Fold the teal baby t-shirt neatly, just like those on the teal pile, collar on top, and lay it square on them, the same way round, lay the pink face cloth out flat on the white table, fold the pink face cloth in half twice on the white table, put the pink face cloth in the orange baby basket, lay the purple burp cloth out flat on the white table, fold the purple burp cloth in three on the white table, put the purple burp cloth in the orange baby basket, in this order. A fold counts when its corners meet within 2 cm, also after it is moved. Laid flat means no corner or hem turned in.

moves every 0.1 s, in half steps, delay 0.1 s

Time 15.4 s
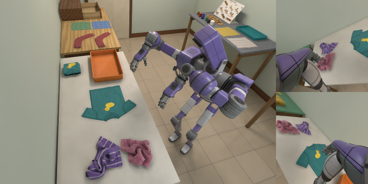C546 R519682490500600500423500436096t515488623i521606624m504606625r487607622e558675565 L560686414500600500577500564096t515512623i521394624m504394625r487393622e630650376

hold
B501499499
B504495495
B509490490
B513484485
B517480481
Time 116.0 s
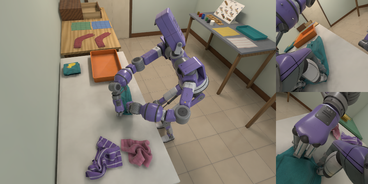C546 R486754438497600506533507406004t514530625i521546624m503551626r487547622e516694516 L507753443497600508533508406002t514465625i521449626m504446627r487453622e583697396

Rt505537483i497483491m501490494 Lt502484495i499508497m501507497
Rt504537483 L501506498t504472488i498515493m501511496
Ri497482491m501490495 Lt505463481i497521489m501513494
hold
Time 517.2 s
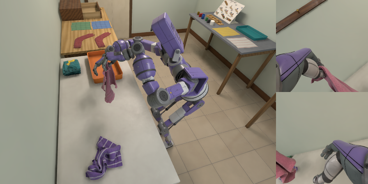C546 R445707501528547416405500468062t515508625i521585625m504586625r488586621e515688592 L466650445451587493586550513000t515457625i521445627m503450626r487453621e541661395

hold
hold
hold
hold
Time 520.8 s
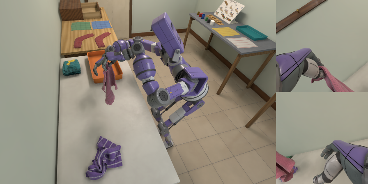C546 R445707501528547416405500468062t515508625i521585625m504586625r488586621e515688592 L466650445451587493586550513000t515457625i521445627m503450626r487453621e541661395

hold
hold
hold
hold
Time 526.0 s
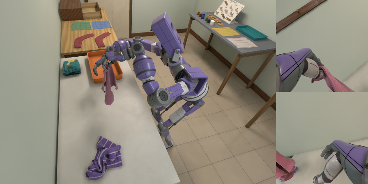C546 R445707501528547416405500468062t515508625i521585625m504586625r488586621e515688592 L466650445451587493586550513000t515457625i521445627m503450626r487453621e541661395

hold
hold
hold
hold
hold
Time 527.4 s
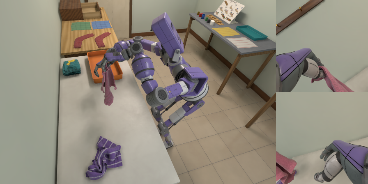C546 R446708496522545414403500475046t515516625i521577626m504577625r488578621e516688593 L464651444450586488583552520000t515457625i521445627m503450626r487453621e540660397

R507508478497512501500i500501500e497484501 L489504495501486503500
R506508480497510501500e496480499 L489504495501488503500
R507508478498510499500e494476498 L491506496498486503500
R509508479497510498500e493480496 L489506498498486503500
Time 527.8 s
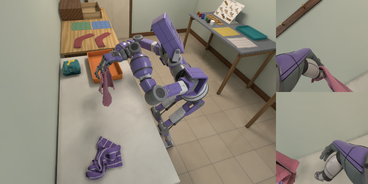C546 R448709492515543411401500483043t515518625i521576626m504577625r488577621e516685593 L461652443449585483580553528000t515457625i521445627m503450626r487453621e538660399

R509506479498510499500e495486497 L489504498498486503500
R509506479497510501500e494498494 L489504498498486503500
R511508476496510499500e495520492 L491506496498486503500
R508508477496510499500 L489504495498486503500
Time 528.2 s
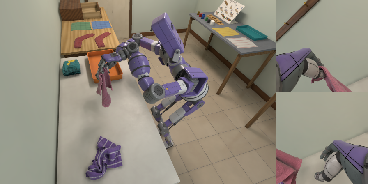C546 R449711488509542410401500490044t515517625i521576625m504577625r488577621e514682592 L459653442450583476575556535000t515457625i521445627m503450626r487453621e536660402

R506506480496510499500 L488506497499488502500
R506504480497512501500 L489506498499488502500
R505506482497512501500 L492506497498488503500
R505504484497508501500 L492504497498488503500
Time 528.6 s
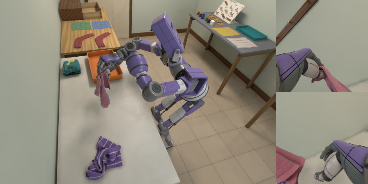C546 R451712483502539408400500497044t515517625i521576625m504577625r488577621e514691590 L457654441451582471571557541000t515457625i521445627m503450626r487453621e534659405

R503504488497506501500 L492502497499492502500
R503502492 L496502499500494500500
R502502497498502499500
hold
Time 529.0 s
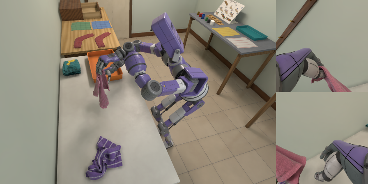C546 R451713480498538407400500502044t515517625i521576625m504577625r488577621e514696589 L456655440452581467567559545000t515457625i521445627m503450626r487453621e532659408

hold
hold
hold
hold
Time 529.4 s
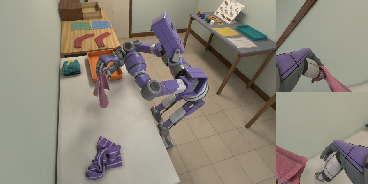C546 R451713480498537407400500503044t515517625i521576625m504577625r488577621e515696589 L456655441452581467567559546000t515457625i521445627m503450626r487453621e532659408

hold
hold
hold
hold
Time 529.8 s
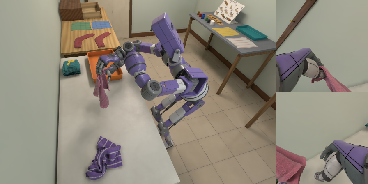C546 R451713480498537407400500503044t515517625i521576625m504577625r488577621e515696589 L456655441452581467567559546000t515457625i521445627m503450626r487453621e532659408

hold
hold
hold
hold
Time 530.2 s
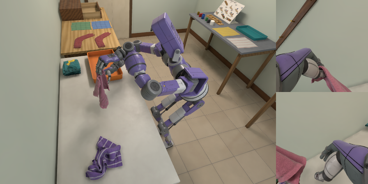C546 R451713480498537407400500503044t515517625i521576625m504577625r488577621e515696589 L456655441452581467567559546000t515457625i521445627m503450626r487453621e532659408

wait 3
R501502498 L499500497
L499502497499498497500
R501502496 L503504495499494494500
R499504497 L503506495498494492500
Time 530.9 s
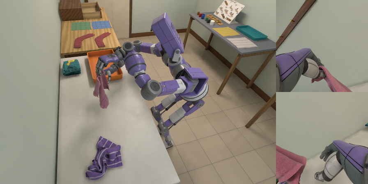C546 R452713480498537407400500503044t515517625i521576625m504577625r488577621e515696589 L456655440453582466567558546000t515457625i521445627m503450626r487453621e532659408

R501506498 L503508492498494489500
R502504497 L504508491496492488500
R503504495 L505508492496492488500
R502504497 L505508492496492488500
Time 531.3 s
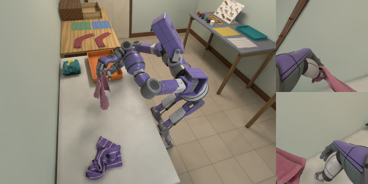C546 R452714479498537407400500502044t515517625i521576625m504577625r488577621e514697588 L457657438462584462569554549000t515457625i521445627m503450626r487453621e532658410

R502506497 L504508491498492489500
R502506497 L504508491498492489500
R502506497 L504508491497492486500
R502504497 L504508491497492486500e498488511
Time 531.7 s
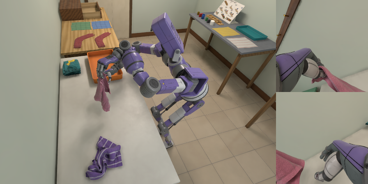C546 R452715478498537407400500503044t515517625i521576625m504577625r488577621e514698588 L458659436471586458571549551000t515457625i521445627m503450626r487453621e531657411

R502504494 L505508492496492488500e503482507
R502504494 L504508491496492488500e503482507
R502506497 L504508491496492488500e499490509
R501506498502502501500 L504508491497494486500e500490507
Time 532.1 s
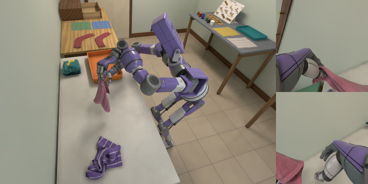C546 R453716477498537407400500502044t515517625i521576625m504577625r488577621e514700587 L459661434482587455572543554000t515457625i521445627m503450626r487453621e531654413

R502508497 L504512491497494486500e503484507
R503504495500500500500 L504510491496494488500e502484508
R502504497 L504508491496494488500e505480508
R502506497 L504508491496494488500e505480508
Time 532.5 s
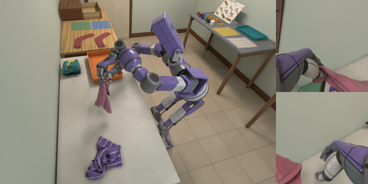C546 R453717477497538407400500503044t515517625i521576625m504577625r488577621e514701586 L461663432492587452573538556000t515457625i521445627m503450626r487453621e531652415

R502504497 L505508489497492486500e503484509
R502504497 L504510491497494486500e501488510
R502506497 L504510491497494486500e501488510
R502506494 L504508491496494488500e501488510
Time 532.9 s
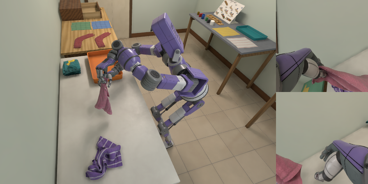C546 R454718476497538407400500503044t515517625i521576625m504577625r488577621e514702586 L462665430503586450574532559000t515457625i521445627m503450626r487453621e532648417

R502506494 L504508491496494488500e501492510
R502504497 L504510491497496486500e501490510
R501504498 L504510491497496486500e501490510
R502504497 L505508489498494489500e501490510
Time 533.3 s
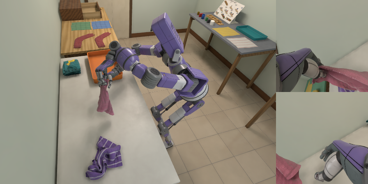C546 R454719475497538407400500503044t515517625i521576625m504577625r488577621e514703585 L463667427513584448575527561000t515457625i521445627m503450626r487453621e532646419

R502506497 L505508492498494489500e498496511
R502504497 L504508493498496489500e499496509
R501504498 L503506495498498492500e501494506
R501504498 L501504496499498494500
